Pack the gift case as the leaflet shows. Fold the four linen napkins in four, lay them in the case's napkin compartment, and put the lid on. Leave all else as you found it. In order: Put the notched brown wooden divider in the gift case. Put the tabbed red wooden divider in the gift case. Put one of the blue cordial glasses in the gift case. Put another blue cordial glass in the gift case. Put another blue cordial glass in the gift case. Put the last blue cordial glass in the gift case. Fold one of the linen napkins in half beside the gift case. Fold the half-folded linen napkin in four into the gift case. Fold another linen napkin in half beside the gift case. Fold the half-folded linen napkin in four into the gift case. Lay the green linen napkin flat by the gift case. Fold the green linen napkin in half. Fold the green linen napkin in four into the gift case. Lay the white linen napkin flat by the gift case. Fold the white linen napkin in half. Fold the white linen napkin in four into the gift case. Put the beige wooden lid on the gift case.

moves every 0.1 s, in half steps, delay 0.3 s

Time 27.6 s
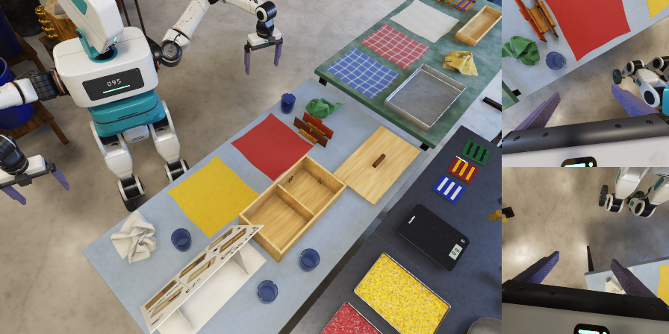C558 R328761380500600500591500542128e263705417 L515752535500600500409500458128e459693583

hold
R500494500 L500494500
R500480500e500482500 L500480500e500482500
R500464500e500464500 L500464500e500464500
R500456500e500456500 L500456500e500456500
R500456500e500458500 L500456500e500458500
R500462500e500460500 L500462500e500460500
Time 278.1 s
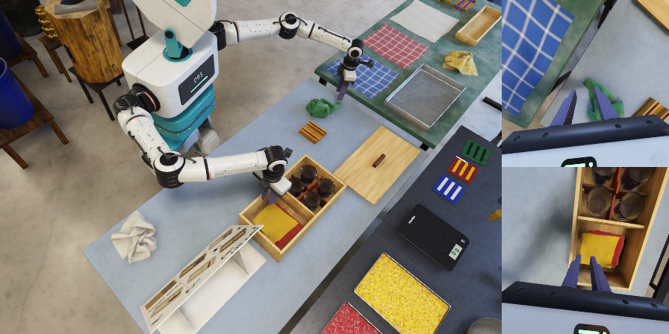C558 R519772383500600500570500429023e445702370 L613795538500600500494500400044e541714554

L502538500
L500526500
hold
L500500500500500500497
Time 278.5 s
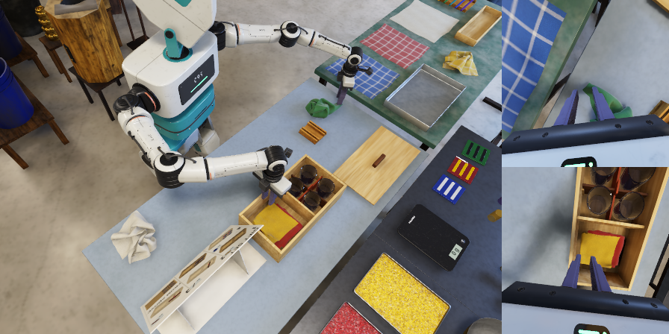C558 R519772383500600500570500429023e445702370 L615804538500600500489500401035e542720550

hold
hold
hold
hold
hold
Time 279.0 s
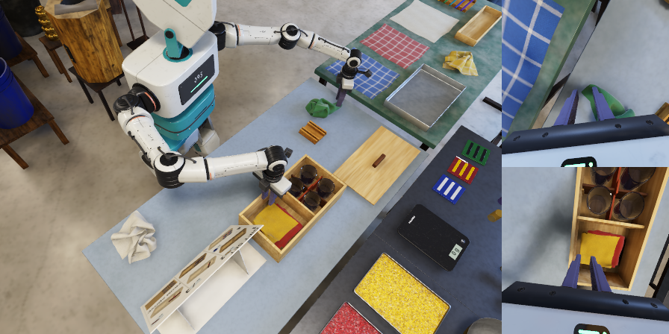C558 R519772383500600500570500429023e445702370 L615805538500600500489500401035e542721550

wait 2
L500504500
hold
L500506500
L502506500
L500506500
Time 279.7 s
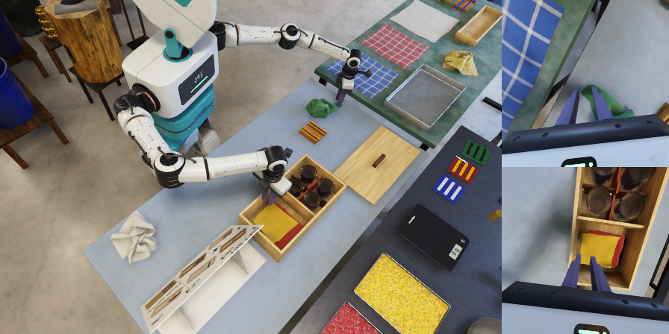C558 R519772383500600500570500429023e445702370 L614805538500600500489500401032e542721550

L500504500
L500504502
L500506500
hold
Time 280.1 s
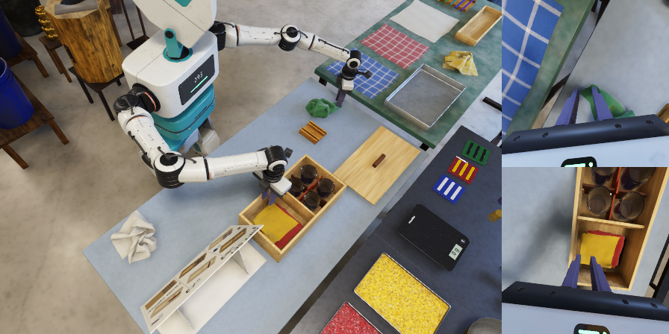C558 R519772383500600500570500429023e445702370 L615806538500600500489500401032e542722549

hold
hold
L500508502
hold
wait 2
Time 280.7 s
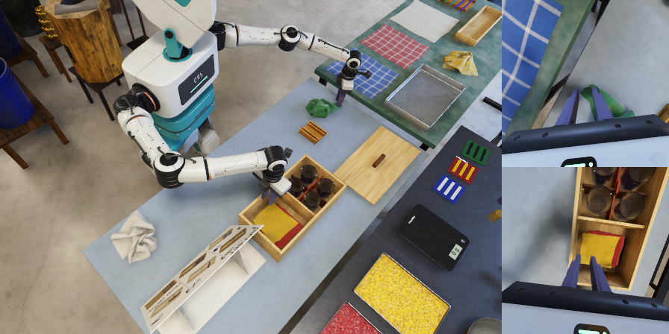C558 R519772383500600500570500429023e445702370 L615806538500600500489500401032e542722548

L500506500502500500491
hold
hold
hold
hold
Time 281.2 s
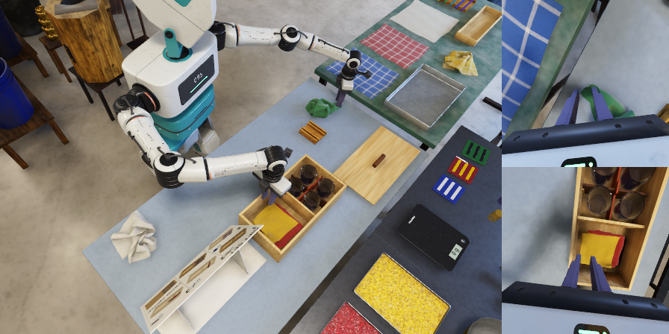C558 R519772383500600500570500429023e445702370 L615806538501600500489500401023e542722548

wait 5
L498508502500500500491
hold
hold
L500506504
L500506504502500502497
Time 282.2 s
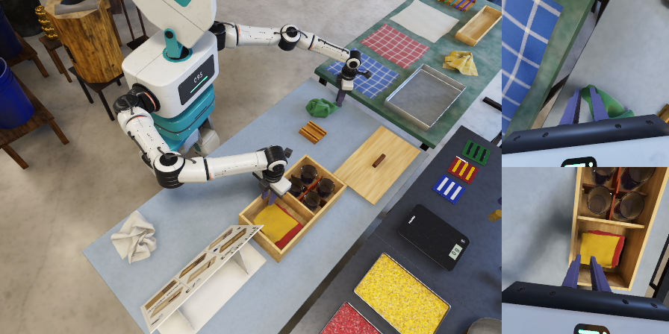C558 R519772383500600500570500429023e445702370 L615806538501600499489499401021e542722549

hold
hold
hold
L498508502
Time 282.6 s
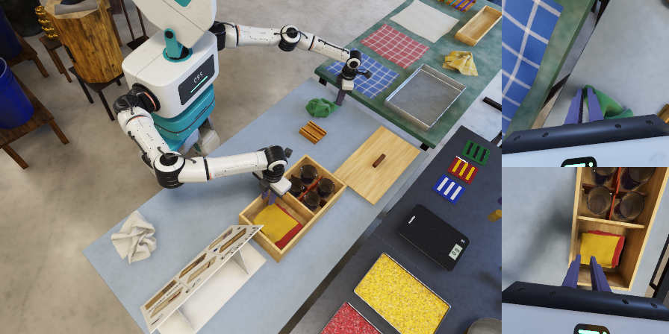C558 R519772383500600500570500429023e445702370 L615806538500600500489500401012e542722548

hold
hold
L498508502500500500495
hold
L498506502
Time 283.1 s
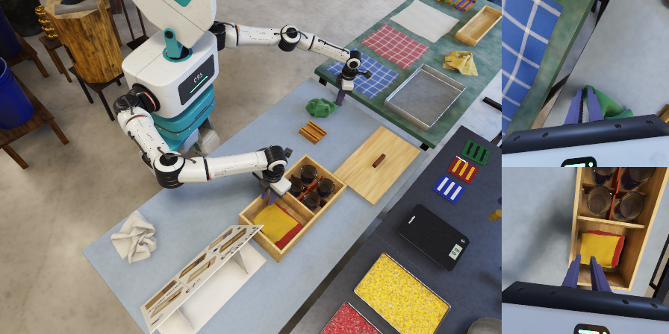C558 R519772383500600500570500429023e445702370 L615806538500600500489500401011e542722548

L498506504502500502497
hold
hold
L500508502
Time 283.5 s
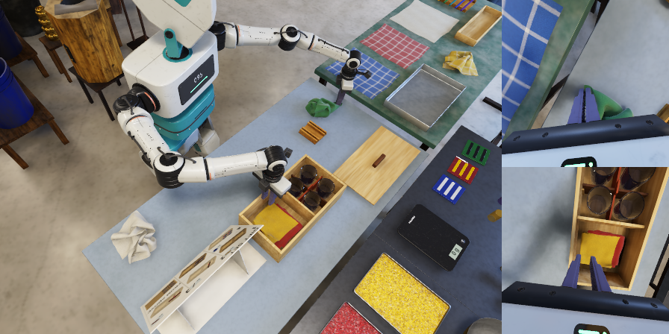C558 R519772383500600500570500429023e445702370 L615806538501600499489500401002e542722549

hold
hold
hold
L498506502
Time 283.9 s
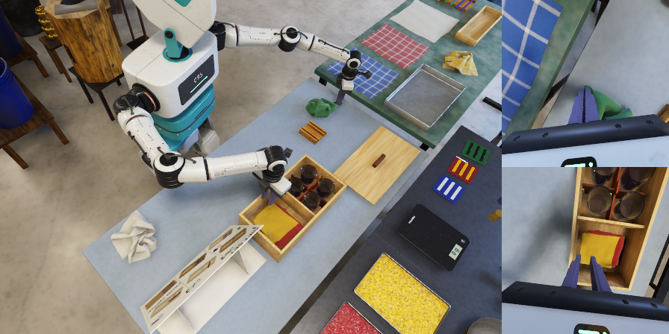C558 R519772383500600500570500429023e445702370 L615806538500600500489500401002e542722548

hold
hold
hold
R498498504502500498538 L496494502500500498500
R495496509 L494480503500500496500
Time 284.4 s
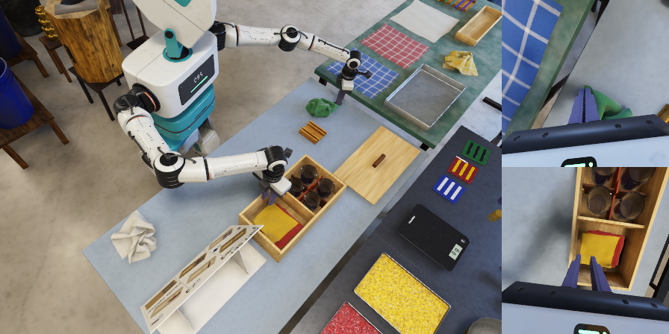C558 R519772383500600500570500429023e445702370 L615806538500600500489500401002e542722548

R489492511504500496500 L490462501499500494500
R487490513505500493500 L488450497499500494500
R486490516507498493500 L485440495499500492500
R486490518509498493500 L483436496499500492500
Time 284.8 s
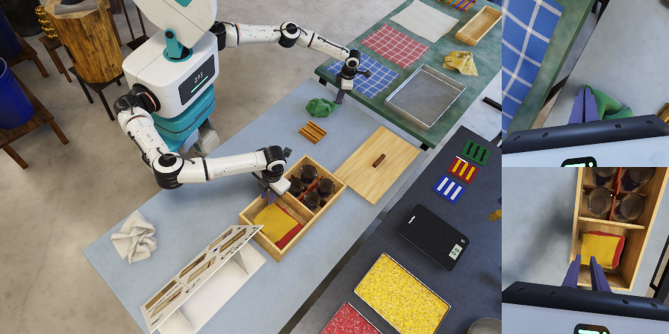C558 R518771384501600501570500429039e442702369 L614803538502600500489500401002e541717557

R484490518509500493500 L484436498499500492500
R482490520507500493500 L484434498499500492500
R484490520507500493500 L483434496499502490500e478472540
R486490518507498491500 L483436496497502488500e474476543
